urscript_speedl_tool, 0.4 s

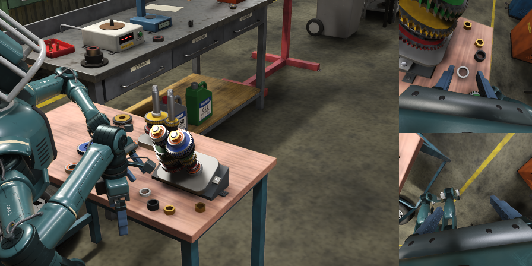R -214 761 1033, -1 100 0, 32 0 -95, 110. L -223 914 1466, 60 70 -39, -53 -2 -85, 51. Base. Camera 985, -1 46 89, 100 2 0

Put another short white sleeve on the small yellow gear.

speedl(in_tool([0.000, 0.000, 0.000, 0.00, 0.00, 0.00]), a=5) # right
rq_move(0) # right
speedl(in_tool([0.002, 0.012, 0.013, 0.00, 0.00, 0.00]), a=5) # left
rq_move(136) # left
set_base([0.000, 0.000, 0.000])
